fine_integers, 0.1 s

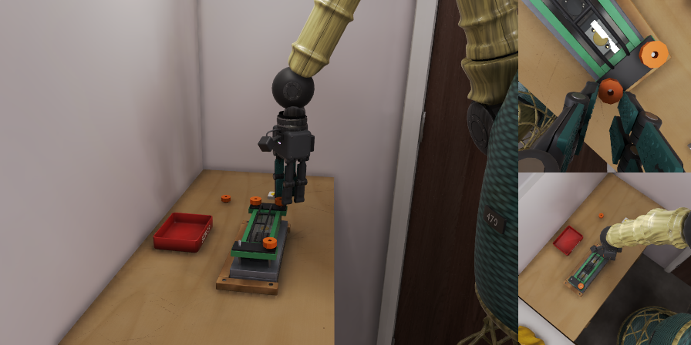R 513 -260 986, 0 0 -100, 35 -94 0, 25. Camera 631 663 1364, -5 -94 -34, -100 5 1
51312,-26039,98645,30916,5554,37,2497

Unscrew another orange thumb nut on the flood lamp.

51949,-26873,98721,28453,13382,168,2211
